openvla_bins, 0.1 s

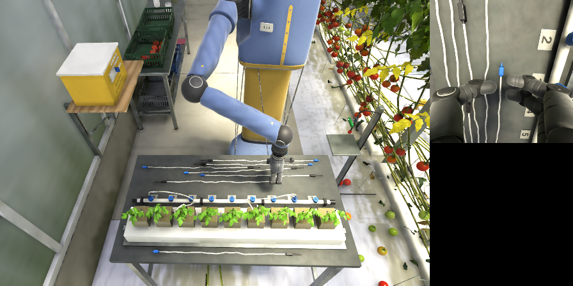R 311 179 1426, 4 64 77, -3 77 -64, 16, tips 0 -20 159, 15 19 160, -15 19 160. Base. Camera 2056, -4 -64 -77

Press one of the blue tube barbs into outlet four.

128 128 128 128 128 128 27 128 128 128 128 128 128 128 128 128 128 128 128
